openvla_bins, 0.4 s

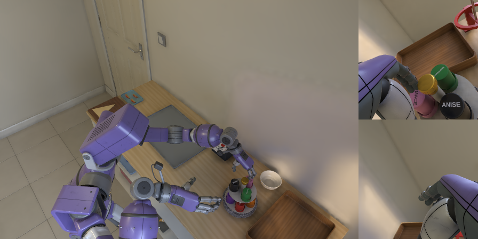R 89 241 912, 67 -6 74, 67 48 -57, 96, tips 15 -12 123, 21 106 124, 4 106 125, -13 107 122. L 309 267 1318, 2 71 70, -81 -40 43, 64, tips 15 -7 125, 20 -85 125, 6 -87 125, -10 -41 66. Base. Camera 1324, -2 -72 -69

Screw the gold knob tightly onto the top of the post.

128 128 128 128 128 128 255 128 128 128 128 128 128 128 128 128 128 128 128 135 140 116 128 119 120 179 128 128 128 129 128 128 128 128 128 128 128 128 128 128 128
